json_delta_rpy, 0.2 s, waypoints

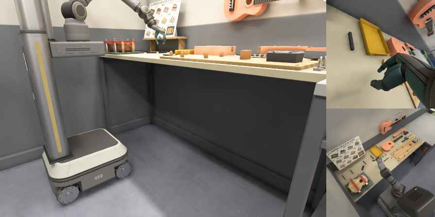R 547 -148 879, -1 -1 -100, 62 -79 0, 15, tips 13 20 105, 13 59 106, 5 37 63. Base. Camera -286 -1228 877, 58 74 -32, 78 -62 -1

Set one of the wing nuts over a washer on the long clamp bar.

{"arm": {"position": {"x": 52.5, "y": -120.6, "z": -22.0}, "rotation": {"roll": 0.6, "pitch": -0.6, "yaw": -2.5}, "thumb": {"thumb_x": 0.2, "thumb_y": -0.1, "thumb_z": 0.3}, "index": {"index_x": 0.1, "index_y": 0.2, "index_z": -0.1}, "middle": {"middle_x": -0.2, "middle_y": 0.2, "middle_z": -0.1}}, "base": {"forward": -0.2, "left": 0.0, "turn_left": 0.0}}
